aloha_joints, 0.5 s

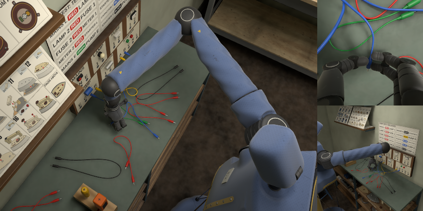R joints 102 40 -118 108 -68 3 5, 727 -229 29, 1 0 -100, -88 48 0, 5, tips 0 -15 159, 15 12 160, -15 12 160. Torso joints 681. Base. Camera 353 367 1489, 12 -47 -87, -92 -37 7
[1.787, 0.693, -2.057, 1.885, -1.189, 0.044, 0.094, 0.03, 0.000, -0.015, 0.159, 0.015, 0.012, 0.160, -0.015, 0.012, 0.160, 0.681, 0.000, 0.000, 0.000]

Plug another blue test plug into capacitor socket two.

[1.842, 0.742, -2.026, 1.944, -1.244, 0.061, 0.187, 0.00, 0.000, -0.012, 0.157, 0.015, 0.009, 0.158, -0.015, 0.008, 0.159, 0.681, 0.000, 0.000, 0.000]
